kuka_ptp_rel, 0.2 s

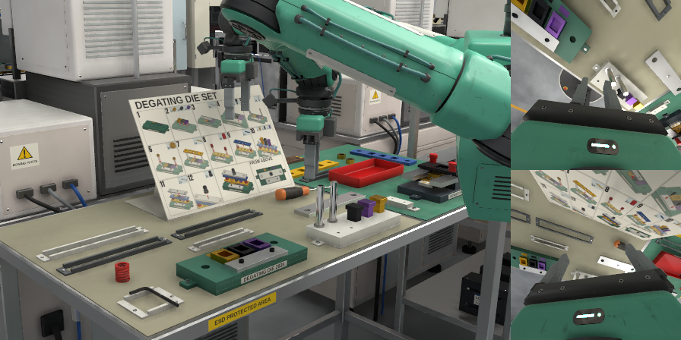R joints 104 42 -95 88 -80 95 -134, 646 -248 244, -1 0 -100, 0 -100 0, 110. L joints 115 7 -110 111 -72 67 -84, 427 -62 163, 0 0 -100, 0 -100 0, 30. Torso joints 610. Base. Camera 181 1216 522, 27 -93 -27, -96 -28 1

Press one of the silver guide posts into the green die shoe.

R: PTP_REL {A1 0.02, A2 -0.06, A3 0.00, A4 -0.02, A5 0.01, A6 0.03, A7 0.04}
L: PTP_REL {A1 0.12, A2 -4.40, A3 -0.25, A4 -2.21, A5 0.63, A6 -1.48, A7 10.83}
